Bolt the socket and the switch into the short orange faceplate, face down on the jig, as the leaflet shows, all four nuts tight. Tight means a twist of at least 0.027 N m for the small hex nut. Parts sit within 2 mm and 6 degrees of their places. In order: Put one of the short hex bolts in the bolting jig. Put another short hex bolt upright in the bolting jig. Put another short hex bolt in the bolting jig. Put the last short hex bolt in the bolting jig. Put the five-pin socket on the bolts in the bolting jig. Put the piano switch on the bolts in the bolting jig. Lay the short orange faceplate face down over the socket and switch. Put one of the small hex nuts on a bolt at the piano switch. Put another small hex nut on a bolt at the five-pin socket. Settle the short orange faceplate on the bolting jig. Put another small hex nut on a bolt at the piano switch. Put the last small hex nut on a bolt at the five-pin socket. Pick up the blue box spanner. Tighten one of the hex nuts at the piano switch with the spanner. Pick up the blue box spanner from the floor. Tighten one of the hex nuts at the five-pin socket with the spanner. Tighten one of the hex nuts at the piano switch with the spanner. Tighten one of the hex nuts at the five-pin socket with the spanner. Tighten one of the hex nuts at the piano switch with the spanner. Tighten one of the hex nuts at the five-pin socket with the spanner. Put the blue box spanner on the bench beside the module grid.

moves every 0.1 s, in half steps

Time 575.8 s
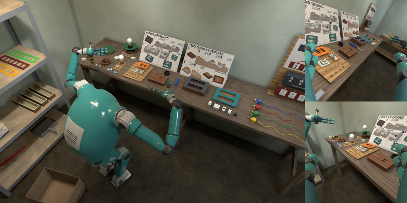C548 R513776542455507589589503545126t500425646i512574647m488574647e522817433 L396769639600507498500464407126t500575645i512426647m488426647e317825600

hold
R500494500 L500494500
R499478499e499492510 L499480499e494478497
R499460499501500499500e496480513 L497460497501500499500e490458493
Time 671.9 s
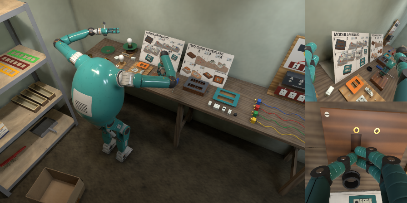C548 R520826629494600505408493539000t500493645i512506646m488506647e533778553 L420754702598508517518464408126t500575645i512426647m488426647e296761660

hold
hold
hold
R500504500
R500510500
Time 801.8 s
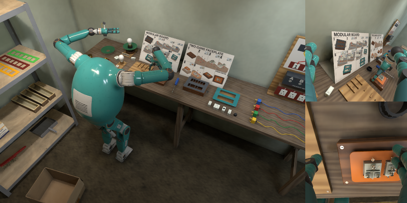C548 R507826641500600500588500452120t500431646i512568646m488569646e529774570 L420754702598508517518464408126t500575645i512426647m488426647e296761660

Rm500498501
hold
Rm500498501
R500500500
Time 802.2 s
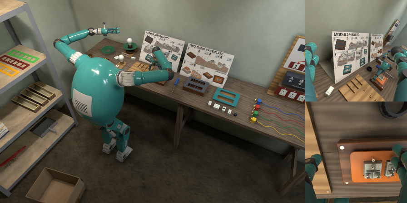C548 R507826641500600500588500452120t500431646i512568646m488568647e529774570 L420754702598508517518464408126t500575645i512426647m488426647e296761660

hold
R500500503m500498500
hold
hold
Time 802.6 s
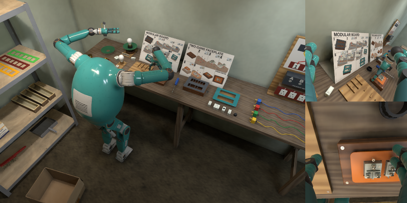C548 R507826642500600500588500452119t500431646i512568646m488567647e529774571 L420754702598508517518464408126t500575645i512426647m488426647e296761660

hold
R501496501
R501488501
R500474500
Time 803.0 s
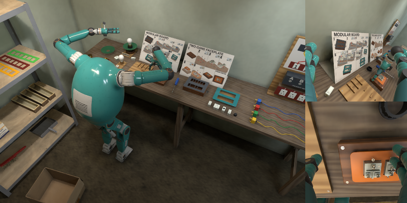C548 R508825642500600500588500452119t500432646i512568646m488567647e529773571 L420754702598508517518464408126t500575645i512426647m488426647e296761660

R500466500m500501500
R500476500
hold
hold
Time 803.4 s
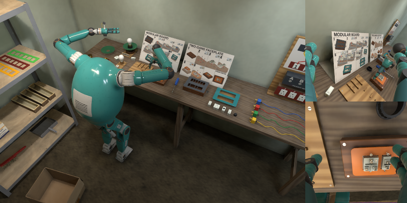C548 R508820642500600500588500452119t500432646i512568646m488568646e530771571 L420754702598508517518464408126t500575645i512426647m488426647e296761660

R500500500
R497498500t500504499i500495500m500495500
R490498502503492500500t500511499i500487500m500488500
R479496502507482498500t500511499i500487500m500488500
R460496504513466495500t500509500i500488500m500488500
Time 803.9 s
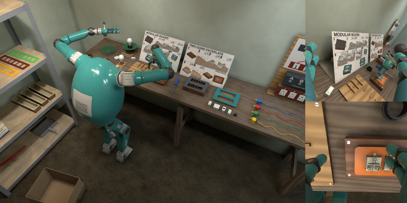C548 R504819642500600504592501461097t500442645i512556646m488557647e530771571 L420754702598508517518464408126t500575645i512426647m488426647e296761660

R441496507517448491500t500506500i500487500m500488500
R427496507520438488500t500504500i500487497m500488498
R420496509521434487500t500505500i500487493m500488494
R418496508517430483500t500507500i500487486m500487488
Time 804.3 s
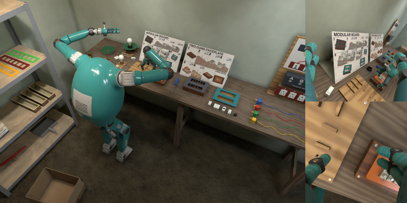C548 R488818644504598520600494507076t500448645i512540642m488541643e529772572 L420754702598508517518464408126t500575645i512426647m488426647e296761660

R417498509512430481500t500509499i500488487m500487486e485496536
R418500511502430483500t500510495i500489491m500489490
R417502512493428485500t500510492i500490497m500490495
R418502513486430486500t500510488i500490499m500490498
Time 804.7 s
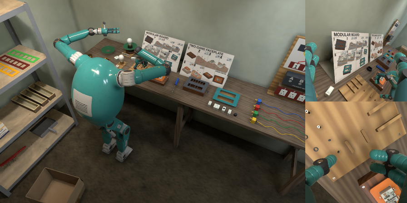C548 R470818647505597522580483558049t500460640i512526631m488527631e524772583 L420754702598508517518464408126t500575645i512426647m488426647e296761660

R421504513479432491500t500511488i500488499m500487499
R421508513476432494500t500510492i500495500m500489500
R422516512476432496500t500508496i500495500m500495500
R434536512479440499500t500506499i500496500m500497500
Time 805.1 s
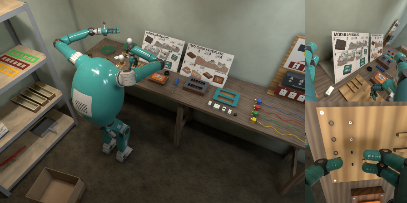C548 R455820649502600508546492589029t500471630i512519631m488516631e512771598 L420754702598508517518464408126t500575645i512426647m488426647e296761660

R448554508483454500500t500505500
R472552504490474502500t500507500i500498500
R490538502t500506500
R500520500500498500500t500506500
